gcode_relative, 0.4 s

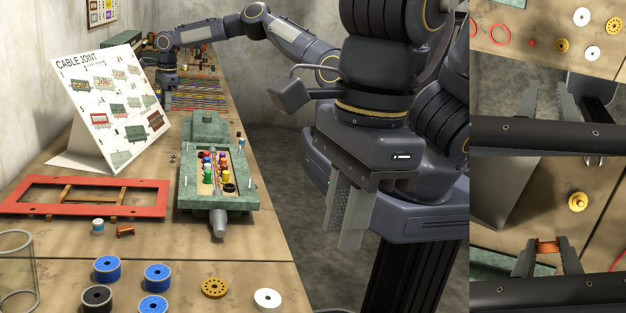R 494 -614 55, 0 0 -100, 26 -96 0, 30. L 392 433 217, -1 0 -100, 0 -100 0, 23. Base. Camera 601 729 427, -25 -89 -38, -97 24 9

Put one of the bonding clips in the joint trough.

T1 G91 G1 X-17.8 Y82.6 Z27.8 A0.1 B0.1 C12.9 S18.8
T2 G91 G1 X-0.2 Y0.4 Z-0.1
